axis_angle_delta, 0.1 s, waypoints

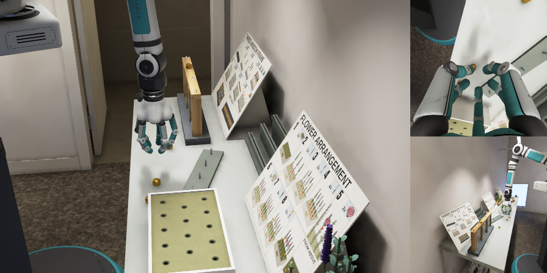R 362 -243 116, 0 0 -100, 63 -78 0, 39, tips 0 -27 147, 26 -8 147, 16 22 147, -16 22 146, -26 -8 147. Base. Camera -77 -1439 784, 40 80 -45, 89 -46 -2

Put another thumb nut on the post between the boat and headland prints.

position: -1.4 -2.7 -4.0; rotation: 0.01 0.01 1.00 7.0; gripper: 3.9; thumb: 0.0 0.0 0.0; index: 0.1 0.0 0.0; middle: 0.0 0.0 -0.1; ring: 0.0 0.0 0.1; little: 0.0 0.0 0.0
base: 0.0 0.0 0.0
